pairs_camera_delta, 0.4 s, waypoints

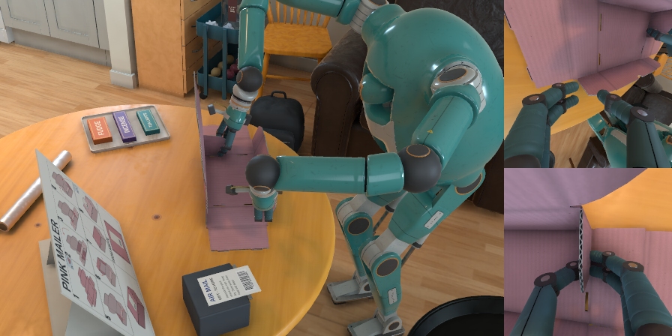R -91 -50 1639, -37 83 42, -19 -50 84, 0, tips 0 -6 144, 12 9 145, -12 7 141. L 29 83 1341, 3 31 95, 3 -95 31, 27, tips 0 22 146, 12 -21 147, -12 -21 147. Base. Camera 970, 4 -80 -60

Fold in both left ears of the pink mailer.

R: position x=+1 y=+14 z=+16 rotation rx=+0.8 ry=+0.6 rz=-0.6 thumb thumb_x=+0 thumb_y=+11 thumb_z=-5 index index_x=+0 index_y=-8 index_z=-2 middle middle_x=+0 middle_y=-2 middle_z=+2 | L: position x=-68 y=+29 z=-24 rotation rx=-14.4 ry=-14.9 rz=+7.0 grip=+24 thumb thumb_x=+0 thumb_y=+12 thumb_z=+0 index index_x=+0 index_y=-12 index_z=+0 middle middle_x=+0 middle_y=-12 middle_z=+0
